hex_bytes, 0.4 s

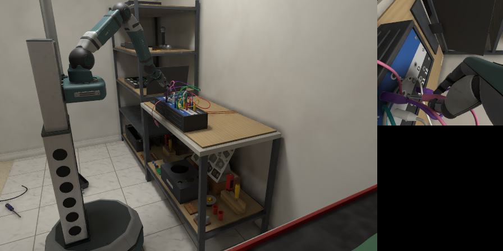R -124 371 1698, 65 76 4, -2 -3 100, 2, tips 16 34 124, 16 57 125, 6 45 62. Base. Camera 1339, 0 35 94, 100 0 0

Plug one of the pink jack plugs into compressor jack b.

800800800800800800FFF800800800800800800800800800800800800
